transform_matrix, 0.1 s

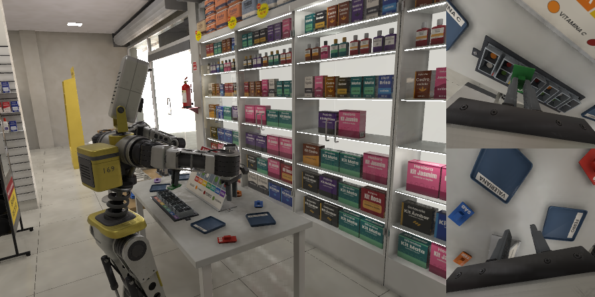R 379 -301 100, 0 0 -100, -97 -25 0, 40. L 341 82 98, -18 4 -98, 6 -100 -5, 13. Base. Camera -534 -1210 589, 68 71 -20, 71 -70 -5
right matrix: 0.255 -0.967 -0.003 0.379 -0.967 -0.255 0.002 -0.301 -0.002 0.003 -1.000 0.100; gripper: 0.040
left matrix: 0.982 0.057 -0.179 0.341 0.065 -0.997 0.037 0.082 -0.176 -0.048 -0.983 0.098; gripper: 0.013
base: 0.000 0.000 0.000

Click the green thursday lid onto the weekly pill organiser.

right matrix: 0.254 -0.967 -0.004 0.379 -0.967 -0.254 0.002 -0.301 -0.003 0.003 -1.000 0.101
left matrix: 0.947 -0.230 -0.225 0.307 -0.223 -0.973 0.058 0.039 -0.232 -0.005 -0.973 0.085; gripper: 0.008
